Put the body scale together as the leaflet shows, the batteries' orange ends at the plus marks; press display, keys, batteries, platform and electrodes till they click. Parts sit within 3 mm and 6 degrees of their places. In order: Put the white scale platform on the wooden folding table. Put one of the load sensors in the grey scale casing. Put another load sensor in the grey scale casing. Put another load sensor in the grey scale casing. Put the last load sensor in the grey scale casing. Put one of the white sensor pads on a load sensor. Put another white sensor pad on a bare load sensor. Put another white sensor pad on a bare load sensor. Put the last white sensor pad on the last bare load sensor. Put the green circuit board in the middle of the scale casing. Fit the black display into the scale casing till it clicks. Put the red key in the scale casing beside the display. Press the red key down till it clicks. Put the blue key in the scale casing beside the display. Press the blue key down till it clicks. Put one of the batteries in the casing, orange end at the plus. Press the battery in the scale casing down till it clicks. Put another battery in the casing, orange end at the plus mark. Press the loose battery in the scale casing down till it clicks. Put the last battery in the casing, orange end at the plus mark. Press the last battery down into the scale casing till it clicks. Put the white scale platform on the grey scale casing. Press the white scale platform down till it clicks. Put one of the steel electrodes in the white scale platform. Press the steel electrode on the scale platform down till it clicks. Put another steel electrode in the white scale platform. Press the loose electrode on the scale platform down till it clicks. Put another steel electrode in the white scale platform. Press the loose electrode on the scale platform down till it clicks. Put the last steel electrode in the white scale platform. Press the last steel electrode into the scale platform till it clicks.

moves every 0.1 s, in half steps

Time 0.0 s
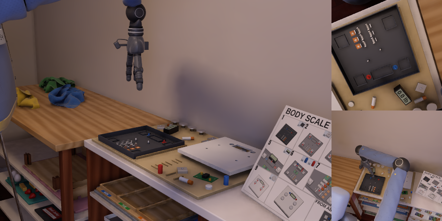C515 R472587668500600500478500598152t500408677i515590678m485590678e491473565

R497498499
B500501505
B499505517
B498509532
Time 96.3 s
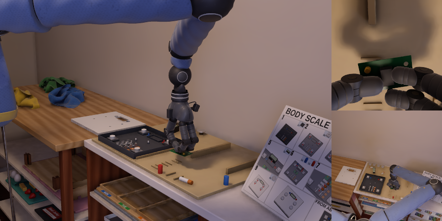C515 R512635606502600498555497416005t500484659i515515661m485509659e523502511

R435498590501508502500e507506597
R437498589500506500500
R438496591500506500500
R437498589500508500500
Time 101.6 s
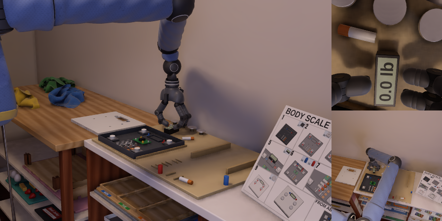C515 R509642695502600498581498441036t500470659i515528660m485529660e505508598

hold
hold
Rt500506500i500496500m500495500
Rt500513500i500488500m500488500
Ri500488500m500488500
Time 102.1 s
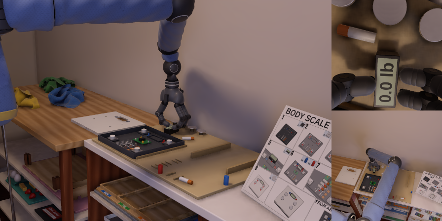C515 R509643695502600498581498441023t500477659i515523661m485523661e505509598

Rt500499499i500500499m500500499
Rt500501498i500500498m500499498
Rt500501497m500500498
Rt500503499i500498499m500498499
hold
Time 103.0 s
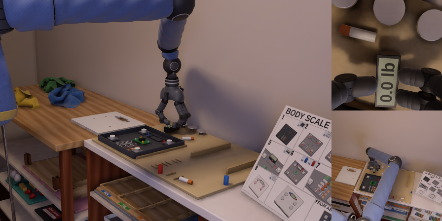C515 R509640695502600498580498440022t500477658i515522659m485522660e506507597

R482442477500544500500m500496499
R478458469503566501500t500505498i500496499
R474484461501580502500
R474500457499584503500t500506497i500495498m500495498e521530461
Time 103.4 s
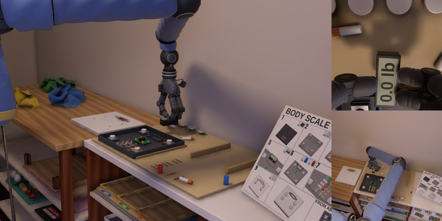C515 R506632690501600499553499415022t500477658i515522660m485522660e510506588

R474500460499584503500e519528462
R471498459498586501500t500507497i500494498m500493498
R470498457498586501500
R473496458498586501500
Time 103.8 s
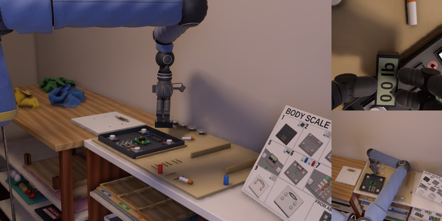C515 R499632680500600499486499401022t500477659i515522660m485522660e514512579

R474498457498586501500
R472498460498584501500
R473500464498578501500e505450487
R481510474499556503500e497428504
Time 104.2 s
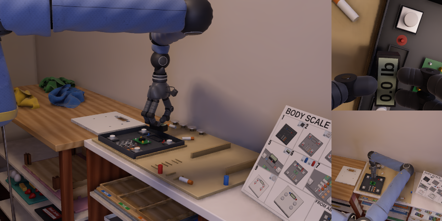C515 R494632672499600499436499423022t500477659i515522660m485522661e517512572

R488514486498534501500e495452509
R491516491e498494505
R497502499500504500500e499498503
R500496500
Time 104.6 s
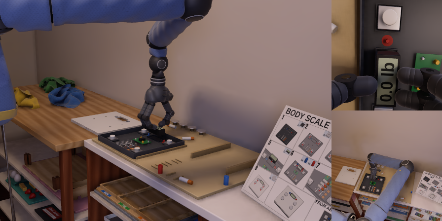C515 R493635669498600499421498439022t500477659i515522660m485522661e516506573

hold
R496498502
R495510503501500502500
R495522504
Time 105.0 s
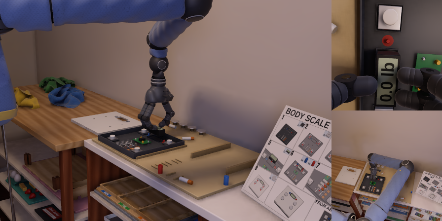C515 R493636669498600499421498439022t500477659i515522660m485522661e516507573

R497526504501500502500
R496520502
R496518500
R498518501500500500500
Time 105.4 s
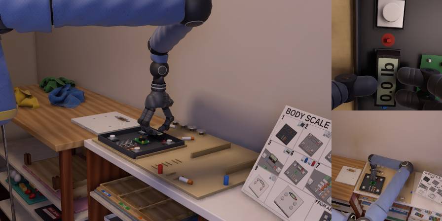C515 R492641669497600499421497439022t500477659i515522660m485522661e516510574

R498522501
R497528499
R497528499
hold
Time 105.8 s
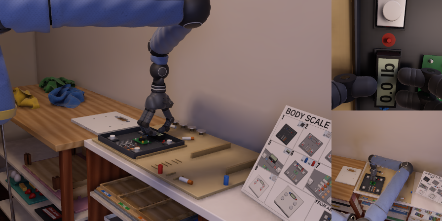C515 R492642670497600499421497439023t500477657i515522658m485522659e516512574

hold
R499516498
R499506498
R497498499
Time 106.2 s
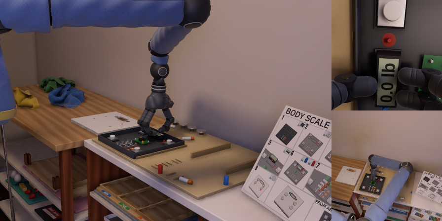C515 R493642670496600499421496439022t500477658i515523659m485522660e516511574

R496494497t500505498i500495499m500495499
R496494497t500502499i500498499m500498499
Rt500499499i500501499m500501499
Rt500497499i500503499m500503499
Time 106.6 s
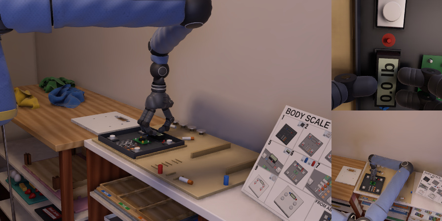C515 R492642669496600499421497439023t500477658i515522659m485522659e516511574

hold
Rt500497500i500502500
Ri500501501
Ri500501501m500501501
Rt500499501
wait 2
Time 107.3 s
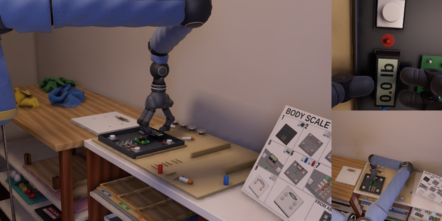C515 R492641669497600499421497439030t500473658i515525660m485526660e516511574

R496468497
R498440487500498500500t500505500i500496500m500496500e505462482
R500438455500492500500m500495500e513456454
R500458418500486500500i500496500e519468426
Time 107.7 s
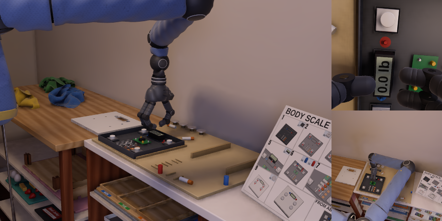C515 R493633665497600499422497437024t500476659i515523660m485523660e518504569

R502478394500482500500t500501499i500499500m500499499
R502490390500480500500t500501500i500499500m500499500
R502498390497480499500t500500499i500499499m500498499
R502500390497480499500t500500501i500499500m500499500
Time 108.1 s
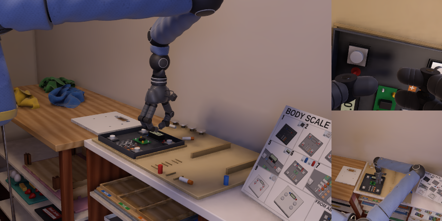C515 R493630645498600500430498428021t500478658i515521660m485521660e522501548

R502498390498480501500t500502500i500498500m500498500e510492397
R501498388498480501500t500499501i500501501m500501501e506490395
R501498388497480499500t500501500i500500501e503494396
R501498388497480499500t500499500m500501500e499500394
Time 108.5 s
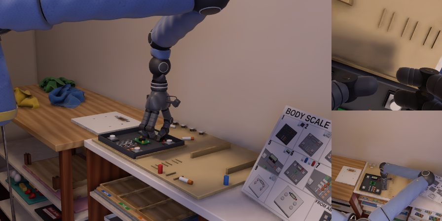C515 R494630619498600499443498418020t500478659i515521660m485520660e523499526

R501498388498482501500e494500387
R502498390500482500500e488502384
R502498390497480499500e484506390
R500500395497482499500e480506396
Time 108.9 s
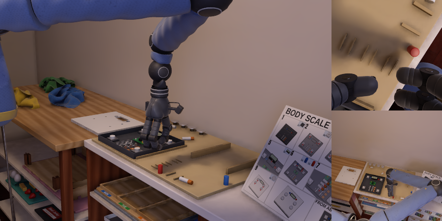C515 R495630598499600499454498411020t500478659i515521660m485521660e521499502

R500508427497488499500
R499518458498492501500
R499514485
hold
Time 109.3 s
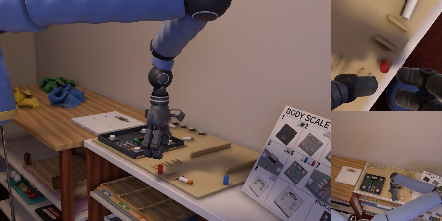C515 R495633584498600498462498408020t500478659i515521660m485521660e519501491

R496498502499500498500
hold
hold
R498514501
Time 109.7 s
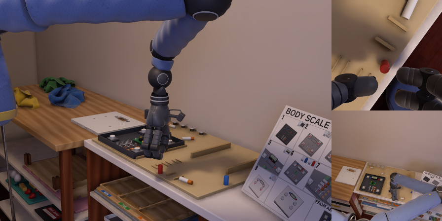C515 R495633584499600498462498408020t500478659i515521660m485521660e519501491

R497530504
R496532502
R496526502
R498520501
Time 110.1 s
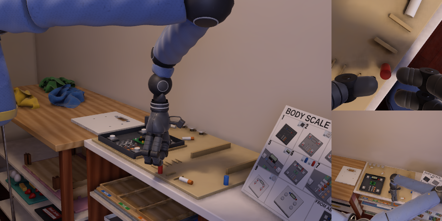C515 R495639584499600498462497408020t500478659i515521660m485521660e520504493

R496516500
hold
R496500502
hold
R498498501t500505500i500495500m500495500
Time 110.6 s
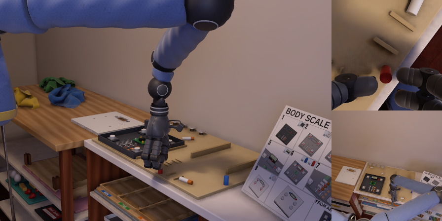C515 R495642584499600498462497408020t500478659i515521660m485521660e520506494

hold
Rt500505500i500495500
Rt500504500i500495500m500495500
Rt500503500i500495500m500495500
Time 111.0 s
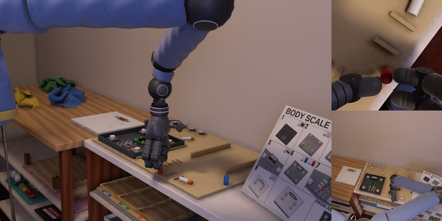C515 R495642584499600498462497408010t500483658i515516660m485516660e520506494

Rt500503500i500495500m500495500
Rt500499499i500499499m500495500
Rt500499499i500500499m500495500
Rt500501499i500498499m500501500
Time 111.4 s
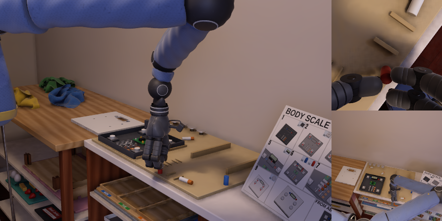C515 R495642584499600498462497408006t500483659i515514661m485509660e520506494

Rt500503499i500496499m500500499
Rt500504499
Ri500496498
hold
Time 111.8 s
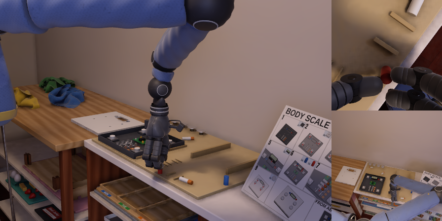C515 R495642584499600498462498408005t500483659i515514661m485510659e520506494

hold
R497480499
R498460505500496500500e496478493
R499448534500476500500e503466521
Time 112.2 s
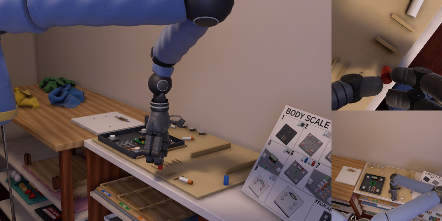C515 R495637585499600498465498406005t500484659i515514661m485510659e519504493

R500450564500454500500e510466553
R504466594500434500500e514474589
R504488609500422500500e515482604
R506496617500416500500e512488612
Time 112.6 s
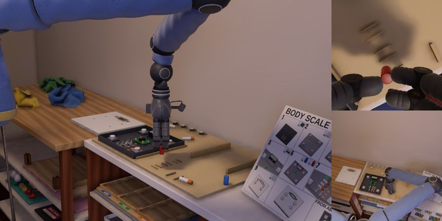C515 R497632605500600498514498401005t500484659i515514661m485510659e522498511

R507496615502416499500e505488611
R504496614502416499500e501490611
R504496614502416499500e496488606
R504496614502418499500e490484607
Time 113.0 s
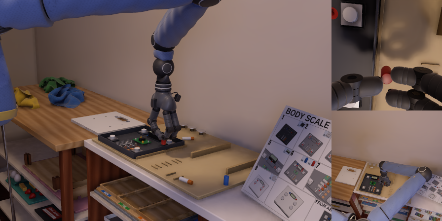C515 R499632626500600498563498423005t500484659i515514661m485510659e523494536

R504496614501418497500e486486607
R504494614501418497500e482488604
R504498607501420497500e479492599
R504510576501442497500e483498571
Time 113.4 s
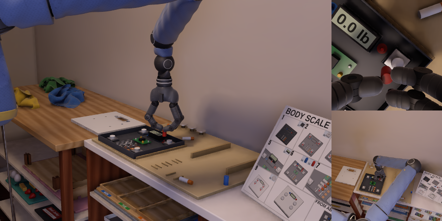C515 R500632653502600499597498478005t500484659i515514661m485510659e519491560

R501518544502466499500
R499514516502486499500
hold
hold
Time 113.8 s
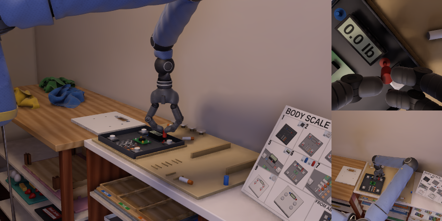C515 R501635656502600499599498487005t500484659i515514661m485510659e517491566

hold
R495512504504500498500
R495526507
R494528505504500498500
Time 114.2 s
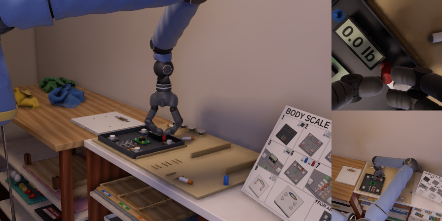C515 R500638657503600501599497487005t500484659i515514661m485510659e517494566

R495520504t500502499i500497498
R496510500t500501500i500499500
Rt500499500i500501500m500501500
Rt500497500i500502500m500503500
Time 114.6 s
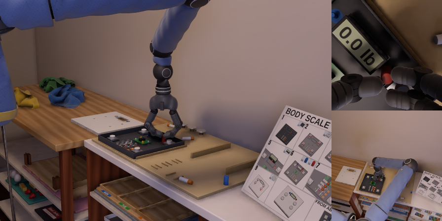C515 R500641657503600502599497487006t500483659i515514661m485510659e518496566

Rt500496500i500504500m500504500
Rt500498500m500506501
Ri500502500
Ri500500499
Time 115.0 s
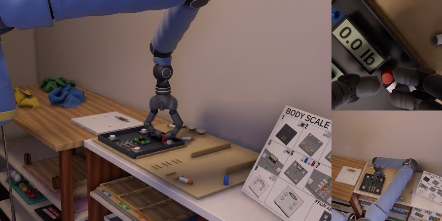C515 R500641657503600502599497487013t500481659i515518661m485515660e518496566

Rm500502500
hold
Rt500501500
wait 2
R503486501
R508478503496500497500
R512480507496502495500
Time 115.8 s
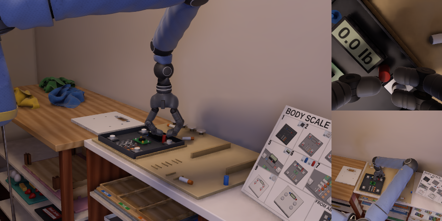C515 R501639657503600502599497487012t500482659i515517660m485517660e517494567

R513492509496500495500
R509504505497500495500
R503514501
R497522499
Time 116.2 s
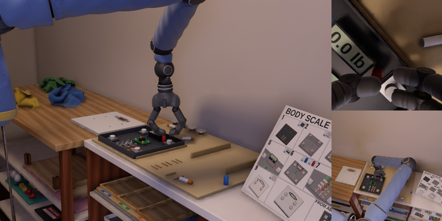C515 R504639658507600499599493487012t500482659i515517660m485517660e516494570

R497524499500500500500
hold
R502516499t500497504
R504516498t500496505
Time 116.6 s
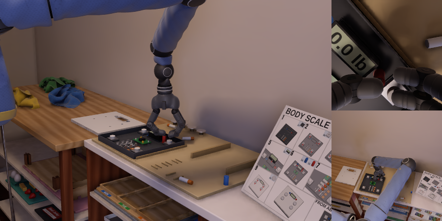C515 R503641659506600500599494487010t500484654i515517660m485517660e516496570

Rt500495506
R504510498t500495507
R503486496499502498500t500494508
R504460489499506498500t500490508i500504500m500504500
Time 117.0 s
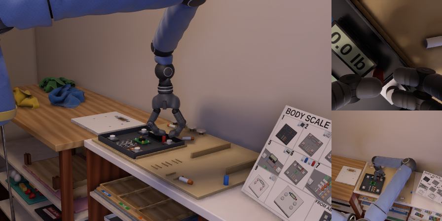C515 R504640658506600499599494487012t500482658i515517660m485517660e517495569

R514444464501524497500t500491505
R525440437502546499500t500498499i500503500m500503500
R536462414504560503500t500502497e521492403
R544484403504568503500t500504496
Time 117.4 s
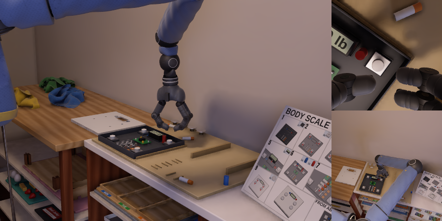C515 R509630647506600499591495459022t500476661i515520660m485520660e520490554

R545498400504570503500
R545500405501570502500
R544498403501570502500
R543498406501570502500e504516395
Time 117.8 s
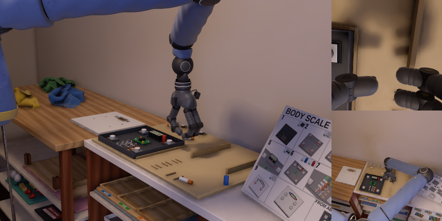C515 R518630628504600499563497423020t500478659i515520660m485520660e523494530

R544498403501570502500e500514395
R545496400501570502500e495518400
R543496401501570502500e491516400
R544498403501570502500
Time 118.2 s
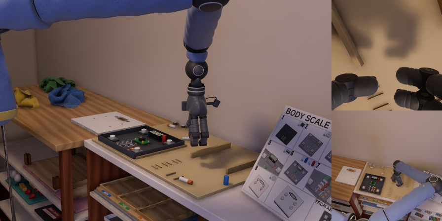C515 R529630604502600499510499401020t500478659i515520660m485520660e522496508

R544498403499570503500
R546498402499570503500
R544498403498570501500
R544498403498570501500e477514418
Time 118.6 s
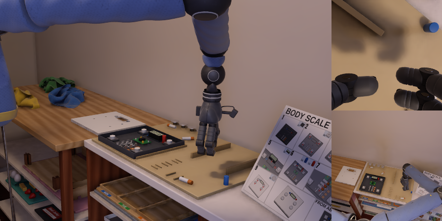C515 R537630586500600499466499406020t500478659i515520660m485520660e517501487

R544496403498570501500e476512423
R541498411498564501500e476512434
R526510436498546501500
R515516466498526501500
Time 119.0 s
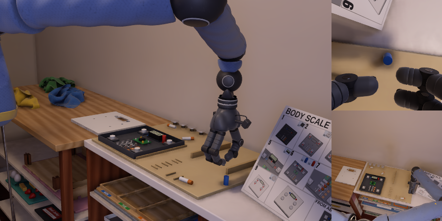C515 R547631565498600499424498435020t500478658i515520660m485520660e513503473

R505512487497510499500
R499502498
R496496502499500498500
hold
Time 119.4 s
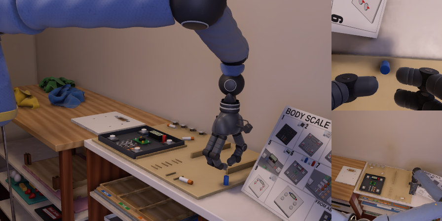C515 R548633563498600498421498439020t500478658i515520660m485520660e512504472

R497500499
R496514502
R498528505
R498530505500500500500
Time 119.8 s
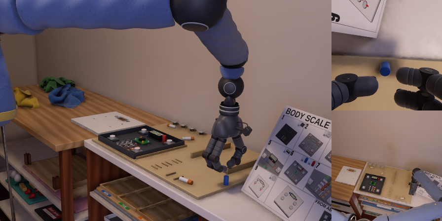C515 R548635564498600498421498439020t500478658i515520660m485520660e513505474

R497526504
R496518502
R496514500
R497508499
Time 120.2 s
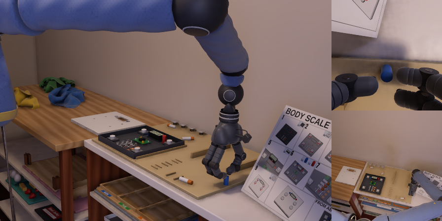C515 R548641564498600498421497439020t500478658i515520660m485520660e514507475

hold
hold
Rt500504500i500495500m500496500
Rm500495500
